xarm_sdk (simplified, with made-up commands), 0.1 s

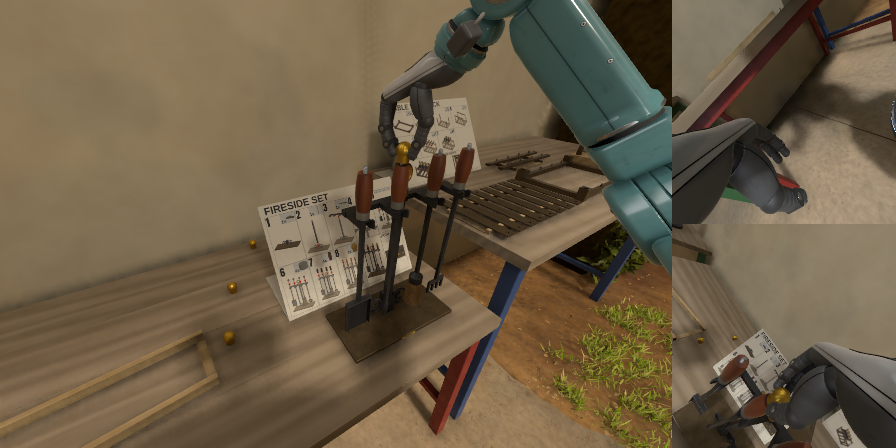R 641 -243 1075, 2 -5 -100, 89 46 0, 18, tips 15 28 124, 22 60 125, 4 61 125. L 95 420 483, 0 0 -100, -100 0 0, 49, tips 15 -15 124, 21 -79 126, 4 -79 125. Base. Head -15 31. Camera 242 -24 1198, 83 -23 -51, -26 -96 0
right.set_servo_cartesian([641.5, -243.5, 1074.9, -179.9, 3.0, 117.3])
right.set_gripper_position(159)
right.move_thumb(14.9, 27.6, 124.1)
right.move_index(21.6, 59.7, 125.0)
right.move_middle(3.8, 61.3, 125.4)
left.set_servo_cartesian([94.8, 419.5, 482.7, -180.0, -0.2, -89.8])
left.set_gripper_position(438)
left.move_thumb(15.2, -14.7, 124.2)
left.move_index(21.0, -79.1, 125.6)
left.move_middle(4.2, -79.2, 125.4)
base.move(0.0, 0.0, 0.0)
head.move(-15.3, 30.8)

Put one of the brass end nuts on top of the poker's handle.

right.set_servo_cartesian([643.3, -244.1, 1073.9, -179.9, 3.0, 98.4])
right.set_gripper_position(28)
right.move_thumb(16.1, 40.8, 120.2)
right.move_index(20.8, 52.1, 122.5)
right.move_middle(3.8, 56.9, 123.4)
left.move_thumb(15.3, -14.2, 124.2)
left.move_index(21.0, -79.2, 125.5)
left.move_middle(4.2, -79.3, 125.3)
base.move(0.1, 0.1, 0.0)
head.move(-15.2, 30.8)
